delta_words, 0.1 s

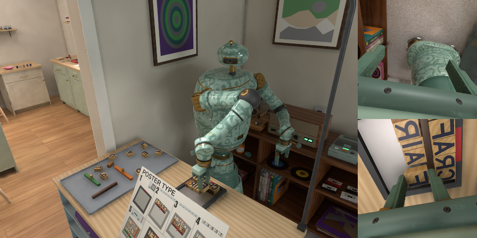R 86 785 940, 0 100 1, 72 0 70, 39. L 621 949 1358, 0 100 0, -76 0 -65, 110. Base. Camera 1711, -2 42 91, 100 4 0

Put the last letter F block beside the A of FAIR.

R right 2 down 18 tipaway 0 close 9 L right 0 B500500500
